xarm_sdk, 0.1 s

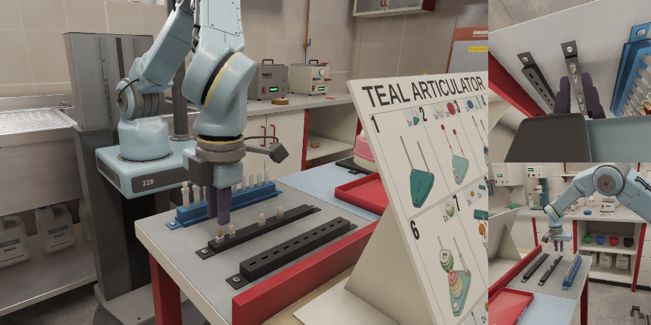R 642 -111 61, -1 0 -100, -100 1 1, 17. Base. Camera 997 -348 283, -75 58 -32, 61 79 1
arm.set_servo_cartesian([641.5, -111.1, 60.6, 179.5, 0.0, -90.3])
arm.set_gripper_position(206)
base.move(0.0, 0.0, 0.0)

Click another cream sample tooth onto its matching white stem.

arm.set_servo_cartesian([641.2, -111.6, 49.0, 179.5, 0.0, -90.3])
